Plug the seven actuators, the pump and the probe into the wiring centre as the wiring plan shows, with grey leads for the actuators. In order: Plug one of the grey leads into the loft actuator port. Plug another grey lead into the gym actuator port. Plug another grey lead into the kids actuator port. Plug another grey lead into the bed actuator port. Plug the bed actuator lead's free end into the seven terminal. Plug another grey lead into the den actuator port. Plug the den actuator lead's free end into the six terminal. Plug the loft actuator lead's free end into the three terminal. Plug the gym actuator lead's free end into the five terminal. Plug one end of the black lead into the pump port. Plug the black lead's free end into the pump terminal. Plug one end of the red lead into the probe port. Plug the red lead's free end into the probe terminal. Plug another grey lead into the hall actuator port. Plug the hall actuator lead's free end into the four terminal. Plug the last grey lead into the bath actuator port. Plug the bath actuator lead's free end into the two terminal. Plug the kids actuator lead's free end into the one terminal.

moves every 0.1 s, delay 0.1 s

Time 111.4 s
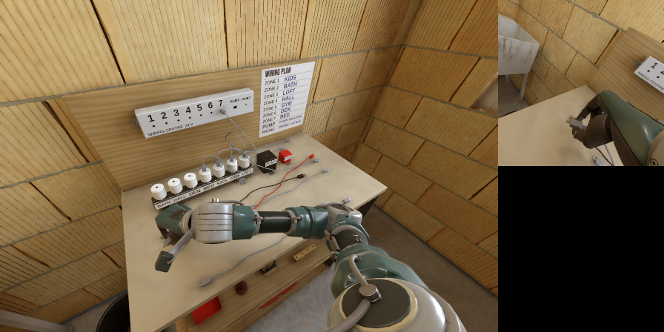C541 R447620318471595508419471551003t516533624i516558626m506544565r490541558l478541553e559606319 E467541

R501490522515489496500t501508498i501493498r500501500
R501490522515489496500t501507498i501494498
R501490522515489496500
R501490522515488496500
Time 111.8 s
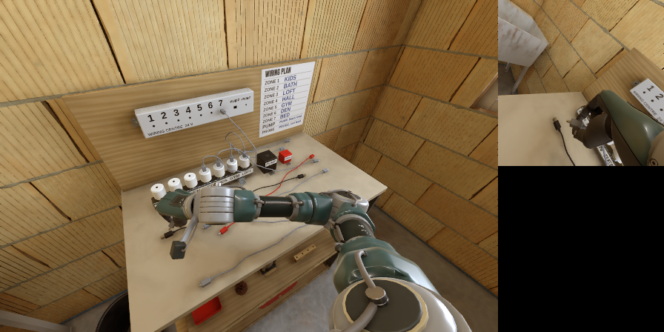C541 R448616329474594524410468530003t516533624i516558626m507544565r490542558l478541553e562598323 E467541

R501490522515488496500
R501490522515489496500t500507498i501493498
R501491522515489496500
R501491522515489496500
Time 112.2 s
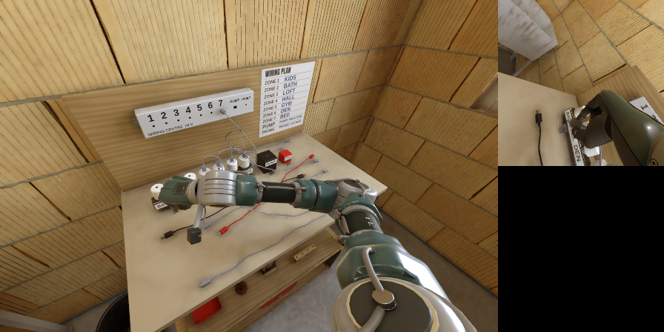C541 R449611341475587542405470505003t516534624i516558626m507544565r490542558l478541553e564591325 E467541

R501491522515489497500t500506499
R501491522516489496500
R501491522516488496500t500507498
R501490523515488496500i501494498
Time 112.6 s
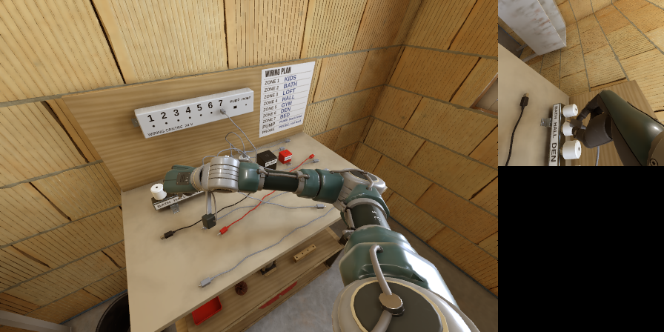C541 R449608350472579555404476486003t516533624i516558626m507544565r490542558l478541553e567585327 E467541

R502491523515489496500t500508498i501493498
R502491522515489496500t500507498i501494498
R502491522515489496500
R501492523515489496500i501493498
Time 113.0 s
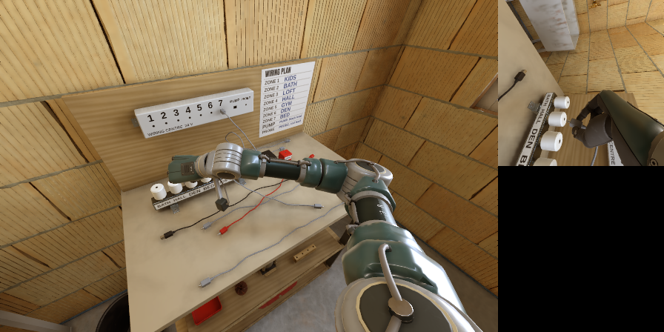C541 R450604360466568565407486466003t516534624i516558626m507544565r490542558l478541553e568579328 E467541

R500496523514489496500t500506498
R498506523512491497500
R495516522509494498500
R493522517505496498500
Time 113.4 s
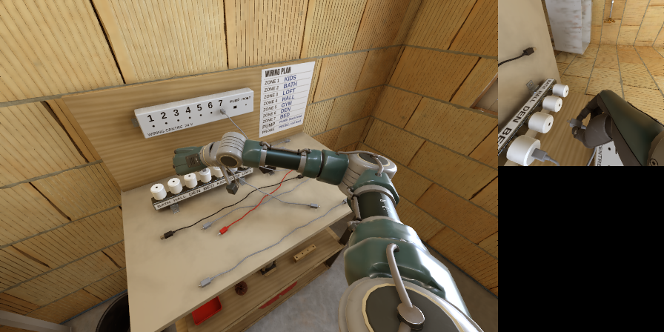C541 R449604371460557572412498452003t516533624i516558626m507544565r490542558l478541553e567577329 E467541

R493522511e491503503
R496514505
R498504500
hold
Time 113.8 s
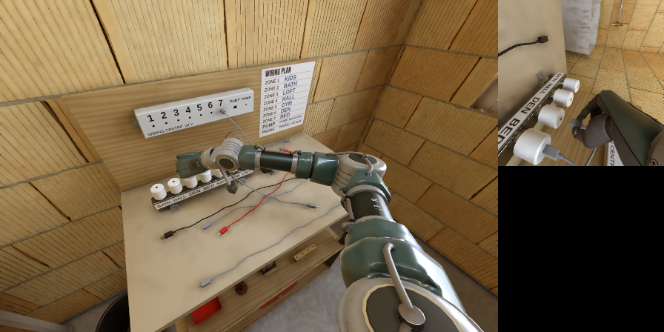C541 R447611376459555572413501450003t516533624i516558626m507544565r490542558l478541553e564578330 E467541

hold
hold
hold
hold
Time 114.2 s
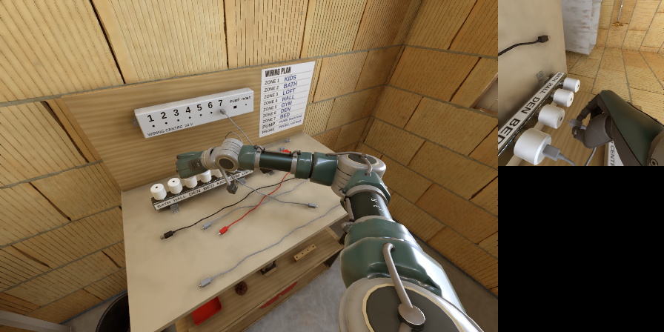C541 R447611376459556572413501450003t516533624i516558626m507544565r490542558l478541553e564578330 E467541

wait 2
R500503497502500501500
R499507497504500501500
R499509497504500501500
R499509497
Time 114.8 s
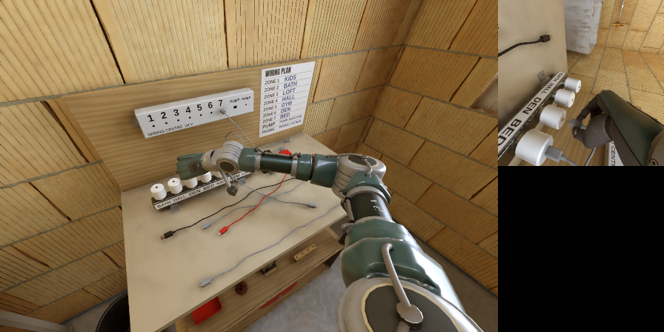C541 R447613376458553574413502450003t516533624i516558626m507544565r490542558l478541553e565580329 E467541

R501508499
R501507500
hold
R500503499t500507498
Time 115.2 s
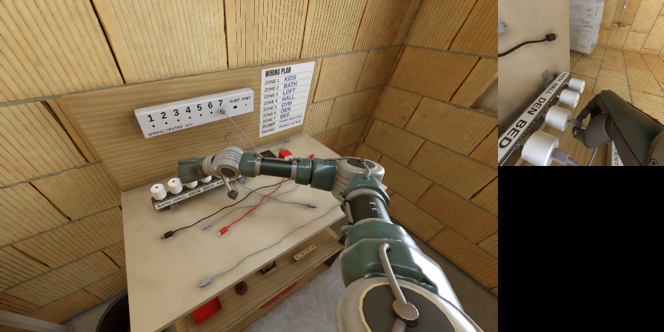C541 R447616376458551575413502450003t515533624i516558626m507544565r490542558l478541553e565581329 E467541

Rt501509498i502491497m500500499r500500499l500500499
Rt501510497i502490496
Rt502513496i502486495r500501498l500501499
R501504499t502516494i503482493m500501499
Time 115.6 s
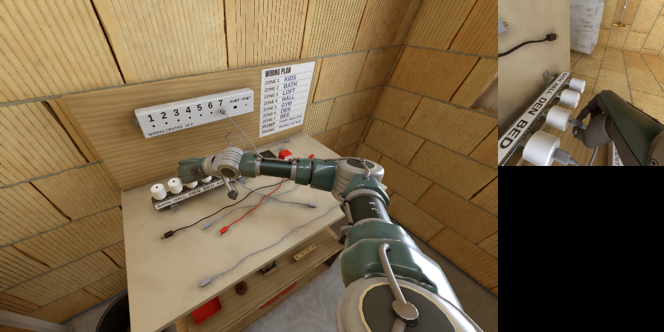C541 R447616376458551575413501450002t515534624i516558625m507544564r490542557l478541552e565581329 E467541

R501507500t502517494i503481493l500501499
Rm500501499
hold
hold
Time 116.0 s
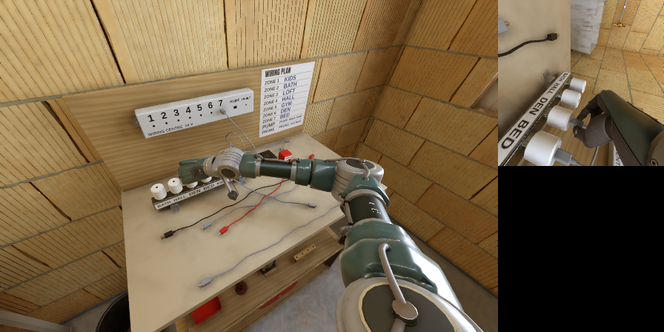C541 R447617377457551575413501450002t515535623i516559626m507545563r490543556l478542551e565581329 E467541

R500502499t502508498i502490497
R500500498t501500500i500499500
Rt500499500i500501500
R500499498t500499500i500502500
R500495498t500498500
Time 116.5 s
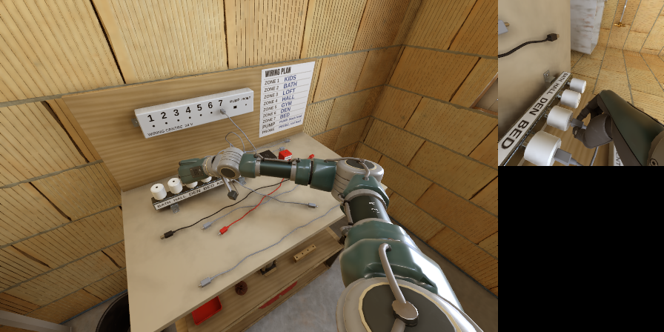C541 R447617376458552575413502450004t515534624i515561626m507545563r490543556l478542551e565581329 E467541

R500490499t500497500i500502500
R500487500t500497500i499503499
R500487500t500499500i499503499
R499491499
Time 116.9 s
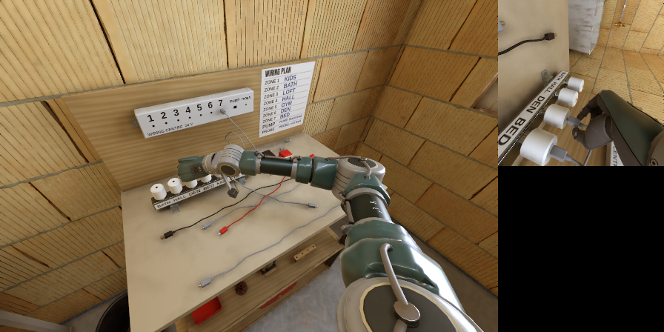C541 R447613377458552575413502450009t514531624i515563626m507545563r490543556l478542551e565579329 E467541

Ri500502500m500500502r500498502l500499502
Rt500499500i500501500m500497504r500497504l500499503
Rt500498500m500499504r500498507l501498505
Rt500501501i500497500m500499509r500499508l501498507
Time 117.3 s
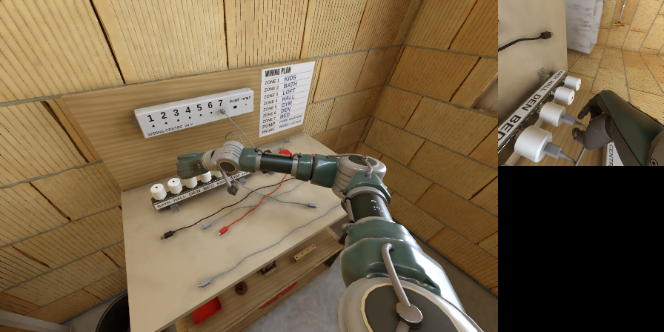C541 R447612377458552575413502450009t514530624i515566625m507543566r490540560l478541554e565579329 E467541

R499500498t500503500i500495500
hold
Rt501505500i501495500
R499499498i501495500
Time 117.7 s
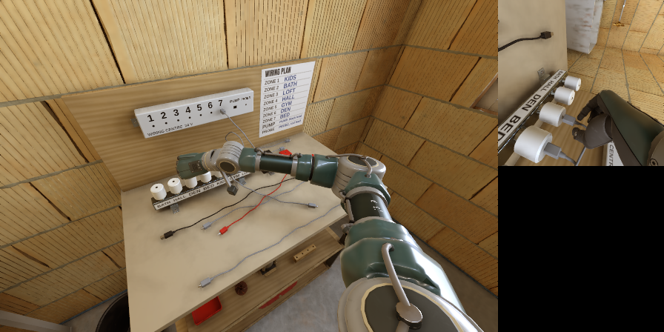C541 R447612377458552575413502450005t515533624i515561625m507544574r490540566l479539559e565579329 E467541

Ri500495500
Rt500504500i500495500
R500502499t500504500i501495500
R500505499t500504500i501497500
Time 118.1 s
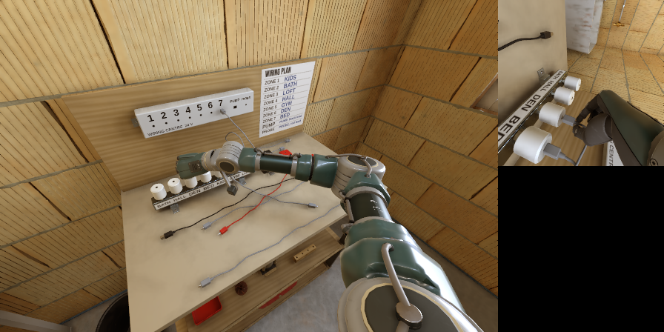C541 R447612377458552575413502450000t515537624i516556626m507544574r490540566l479539560e565579329 E467541

R501508499t500503499i501495499
R501511500t501511497i502487496m500500498r500500498l500500498
R502514501t502517494i503481493m500500497r500500497
R502515502t503518493i504479491m500500497l501500497
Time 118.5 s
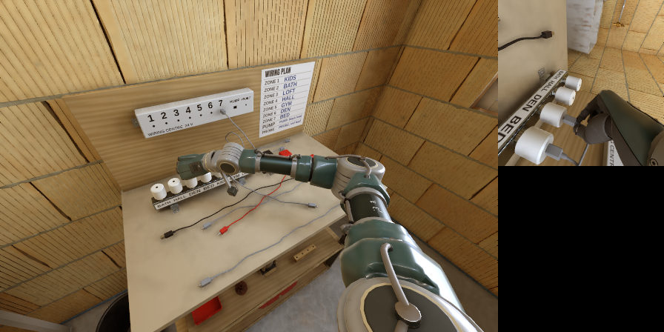C541 R447613378457551575413501450000t514539624i516556626m507544573r490540565l479539559e564580330 E467541

R503514502m500500497r500500497
R503514501m500500497r500500497l501501498
Ri504479492m500500497l501500498
Rm500500497r500500497l500500498
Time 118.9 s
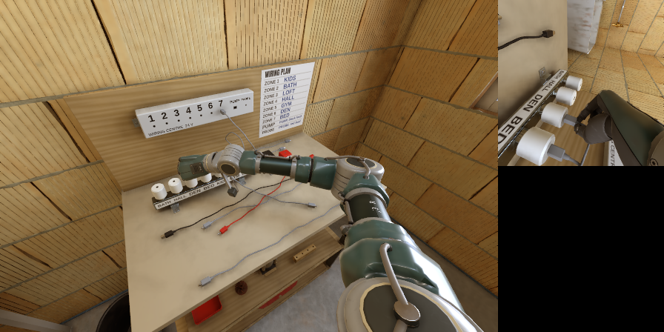C541 R447614378456550575414500450000t514540624i516556626m507544569r490540561l479540556e564580330 E467541

R502513501t503516494l500500498
R501507499t503509497i503486495m499500500r499500500l500501500
R500502498t502496500i501500498m500500505r500500502l500500502
R500501498t501487501i499510499r500501505l500499505
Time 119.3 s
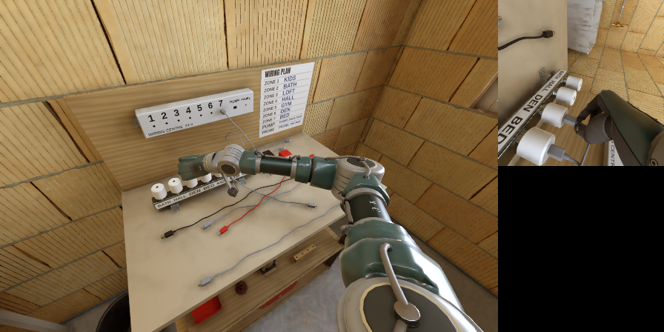C541 R447613378457551575413501450000t515539624i516557626m506544568r490540560l479540555e564580330 E467541

Rt501486501i499511499m500501504r500501504
R500501498t500488500i499512499m500500502r500500504l500499503
Rt500495500i500506500m500500502
Rt500499500i500501500l500500501
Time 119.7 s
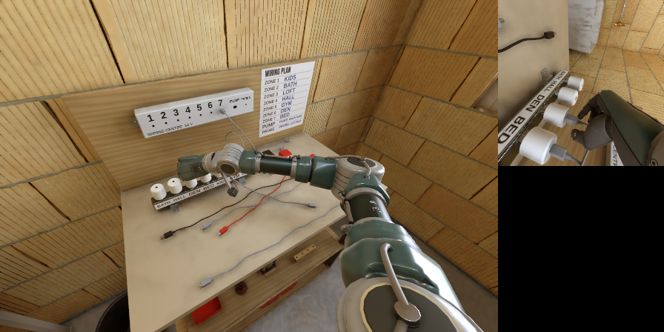C541 R447614377458552575413502450015t515526624i515568625m507544572r490540565l479539559e564580329 E467541

Rm500500502
R501497496t500499500i499500500
R505489489i500501500
R510478481500501500500
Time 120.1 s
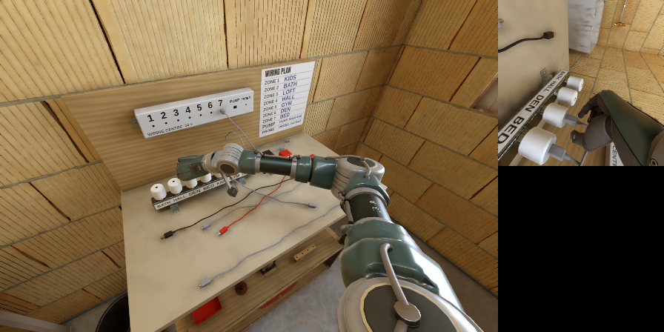C541 R448613376458552575413502450016t515525625i515569625m507544574r490540566l479539560e566579329 E467541

R515468477500506500500
R519463477499511500500
R520463482499515501500
R519465487499518501500
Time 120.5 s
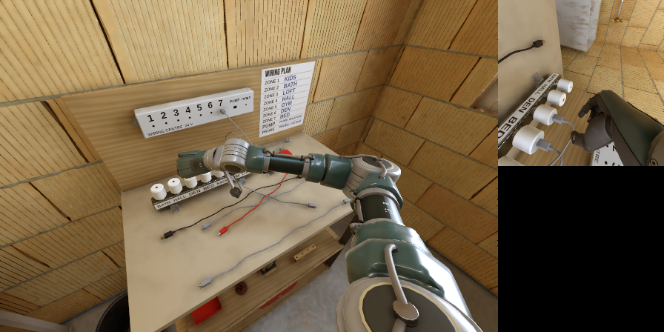C541 R454600368466552578409501459017t515524624i515570625m507544575r490540566l479539560e572577326 E467541

R519468490498520501500
R520471491498520502500
R522477492499520502500
R523484493499520501500
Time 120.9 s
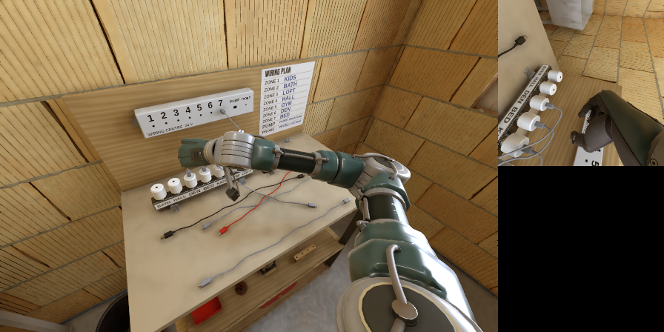C541 R465586364490554584401497490017t515524624i515570625m507544575r490540566l479539560e573576326 E467541

R524493494498520501500
R525499495498520501500
R527506496498520501500
R528510497499520501500
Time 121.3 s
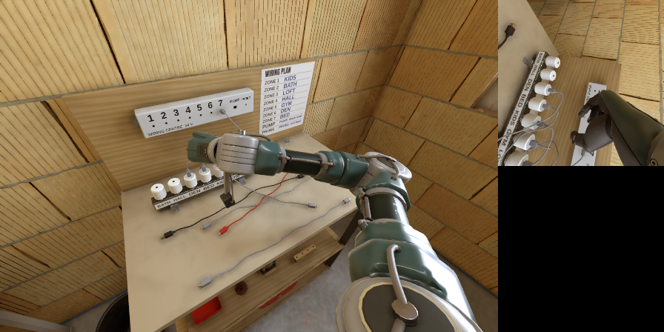C541 R475585363510556582401496515017t515524624i515570625m507544575r490540566l479539560e574576326 E467541

R529515499499520501500e506502496
R529519500498520501500
R530521500498520501500
R531523500498520501500
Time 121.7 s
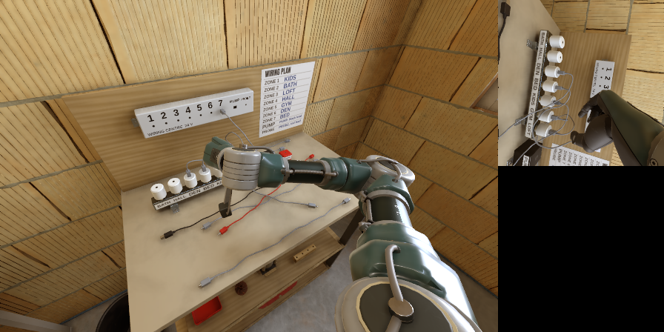C541 R490593363534559573411494546017t515524624i515570625m507544575r490540566l479539560e576578324 E467541

R532523500499520501500
R532522500499520501500
R533521500498520501500
R533520501498520501500
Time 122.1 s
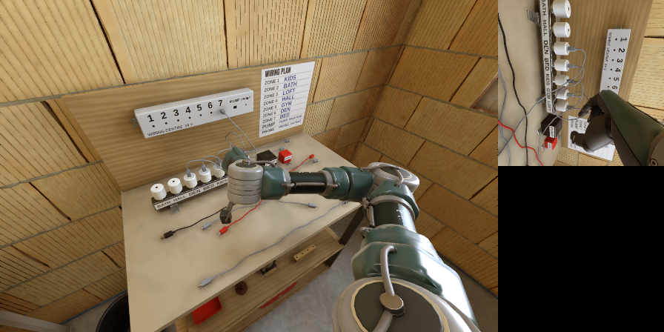C541 R505603363552562560428494569017t515524624i515570625m507544575r490540566l479539560e579581322 E467541

R534519501498519501500
R534518501499519501500
R535517501499520501500
R535517500498520501500
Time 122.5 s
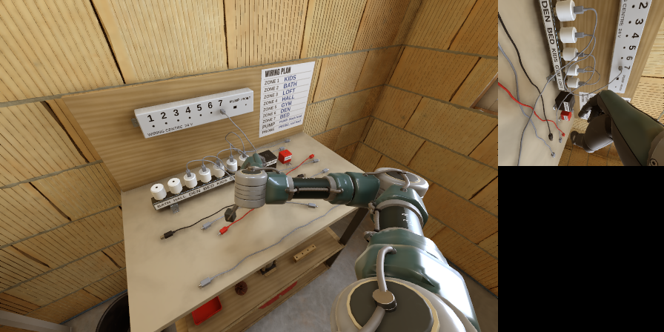C541 R518610364563564544447494585017t515524624i515570625m507544575r490540566l479539560e583581319 E467541

R535517500498520501500e511494494
R536516501498520501500
R537516501498520501500
R537515500498519501500
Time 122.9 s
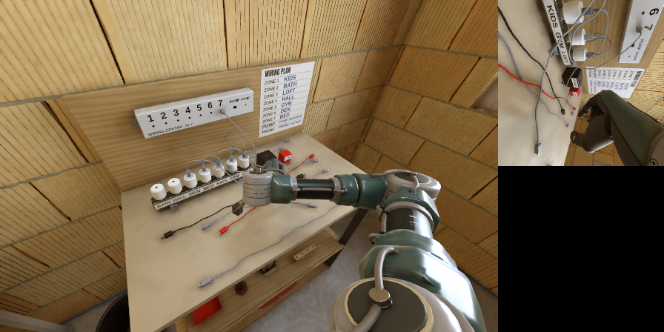C541 R534617364572566522474496596017t515524624i515570625m507544575r490540566l479539560e587579316 E467541

R537515500499519501500
R537515501499520501500
R537517501498520501500
R536519501498518501500
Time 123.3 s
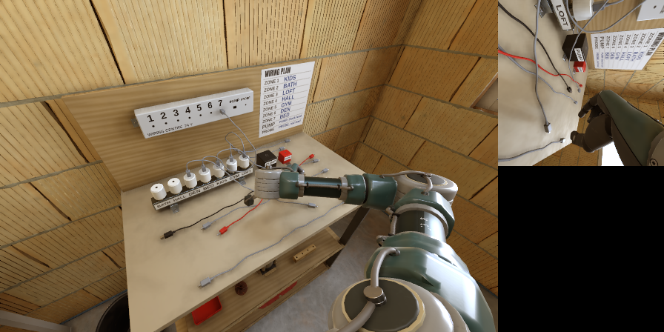C541 R550624364574568500502498600017t515524624i515570625m507544575r490540566l479539560e591577313 E467541

R529526500499514501500
R520533500500510501500
R509534499500505500500
R502529499500502500500
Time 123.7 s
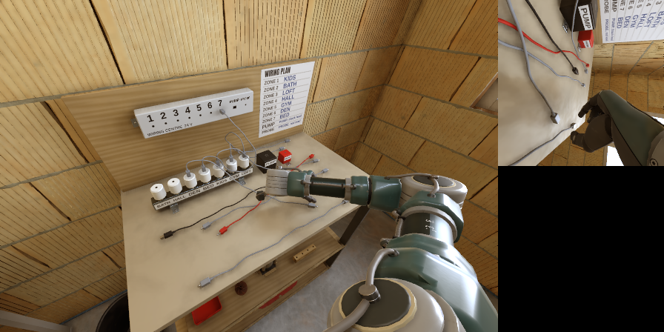C541 R560637364571569485521500598017t515524624i515570625m507544575r490540566l479539560e592580311 E467541

R499517498
hold
hold
hold
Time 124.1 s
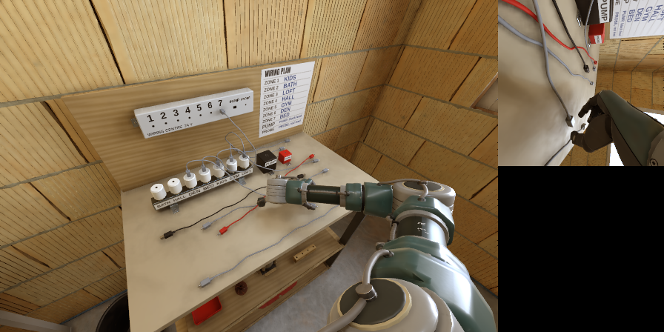C541 R561643363571569484522500598017t515524624i515570625m507544575r490540566l479539560e591582311 E467541

R499507500500500498500t500506500i500496500
R498513501499501497500
R498514501i500496500
R499509500500500499500t500505500i500496500
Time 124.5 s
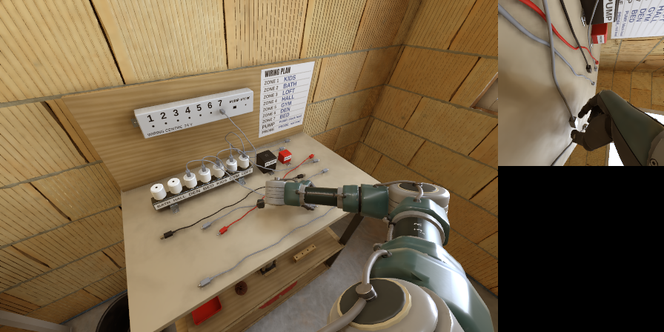C541 R560646364573567483523500597011t515529625i516566625m507544575r490540566l479539560e589585312 E467541

Rt500504500i500496500
Rt501505500i501496500
Rt501505500i501494500
R501503498t501506500i501494500
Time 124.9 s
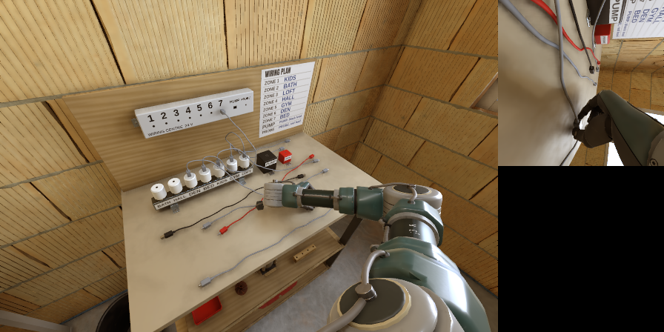C541 R560647365573566484522500597006t514533625i515565626m507544575r490540566l479539560e588586313 E467541

Rt501506500i501493500
Rt501506499i501492499
R501503497t501504498i501493498
R501493497t501510496i502487495m500500497r500500498l500500498
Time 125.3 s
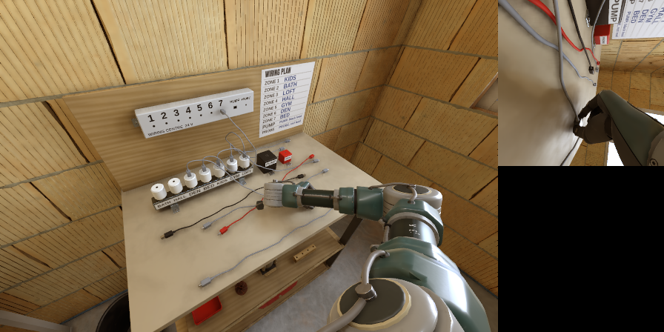C541 R560647365573566484522499598001t514537625i515563627m507544575r490540566l479539560e589586313 E467541

R501480497t502515494i503481493r500500497l501500497
R498462499500498500500i503483494m500500497
R492452500499495499500t501511497i501490497m500500497r500500497l501501497e507479502
R485455503499491499500t501507498i501493498m500500497r500500497
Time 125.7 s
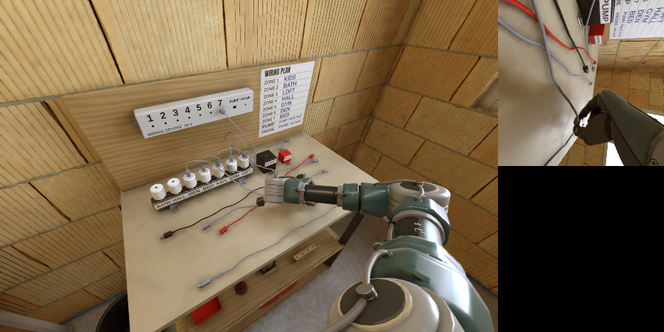C541 R560637364573566485520500598000t515537624i515561626m507544572r490540563l479539557e591580312 E467541

R479465505499486498500m500500497l500500498
R475475507498482498500m500500497r500500497l500500498
R475479507498481498500m500500497r499501498
R475479507498481498500m500500497
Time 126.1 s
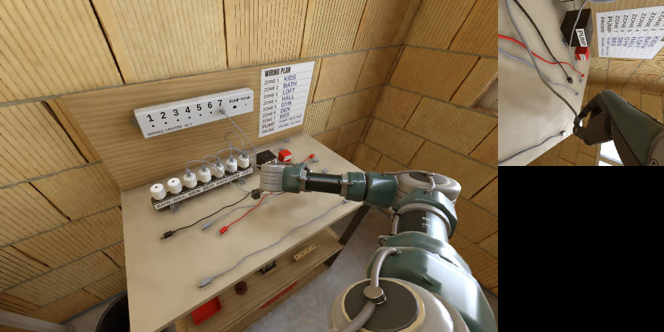C541 R550622368577564502496502600001t515537624i515561626m507544567r490540559l479540554e590577314 E467541

R475479506499481498500l500501499
R476479507499481498500r500501499
R477479507499481498500
R477479507498481498500
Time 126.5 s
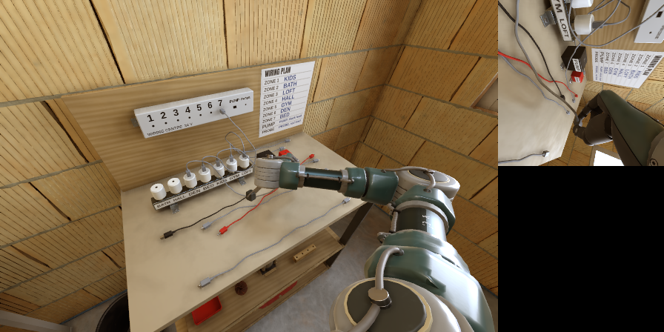C541 R541615372576562519472505596001t515537624i515561626m507544566r490541558l478541553e589575315 E467541

R477479507498481498500t501508498i501492498r500501500
R477478507498481498500
R478478507499481498500
R478478508499480499500t501510497i502490497m500500499r500500499l500501499
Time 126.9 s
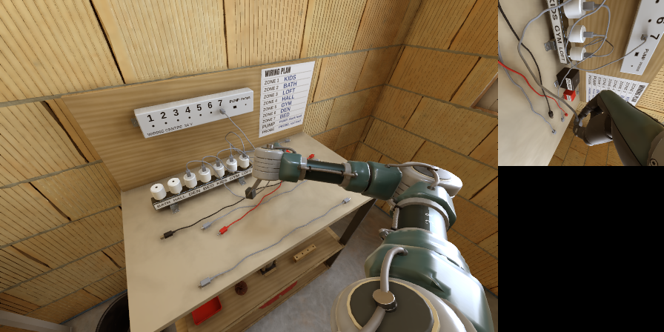C541 R531606376570560538447509584001t515537625i515561626m507544566r490542558l478541553e589573316 E467541

R478478508498481499500t501511496i502489496m500500498r500501498
R479478508498481498500t501512496i502487496
R478478508498481498500t501514495i502486495m500501498l500500499
R479478508499481498500t501515495i502485495
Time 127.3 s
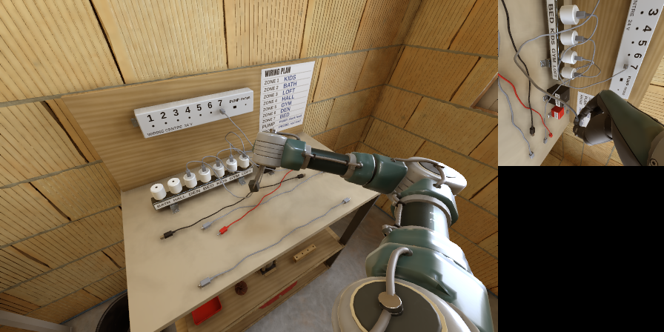C541 R522597381559559555426513566001t515537624i516561626m507544564r490543557l478542552e589571316 E467541

R478477508499481499500t502515495
R479477508498481499500
R479478508498481498500
R478478508499480498500
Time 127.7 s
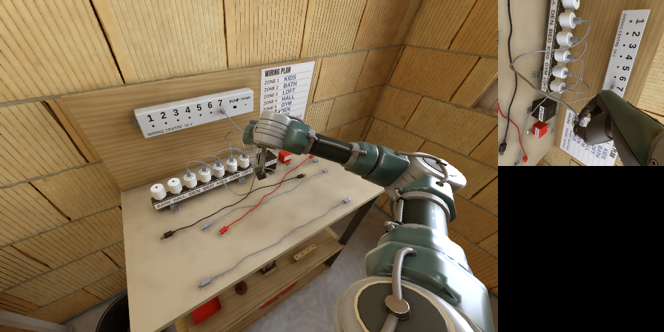C541 R512588385544560567411516543001t515537624i515561626m507545563r490543556l478541551e587569318 E467541

R478478508499480498500
R478478508498481498500e493493507
R478479508498481498500e489494509
R478480508499481498500
